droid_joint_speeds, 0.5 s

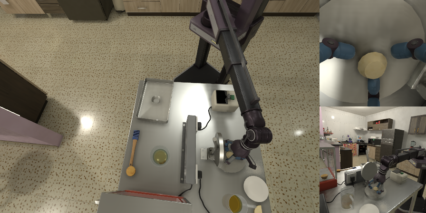R joints -53 214 227 -12 -80 108, 639 711 27, 27 2 -96, 58 -80 14, 51, tips 0 -33 133, 29 17 134, -29 18 133. Torso joints 662. Camera 969 620 922, -23 -39 -89, -78 63 -7

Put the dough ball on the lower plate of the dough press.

[0.00, 0.001, 0.001, 0.00, -0.02, 0.00, 0.47, 0.000, -0.001, 0.002, 0.000, 0.000, 0.000, 0.000, -0.004, 0.002, 0.056]
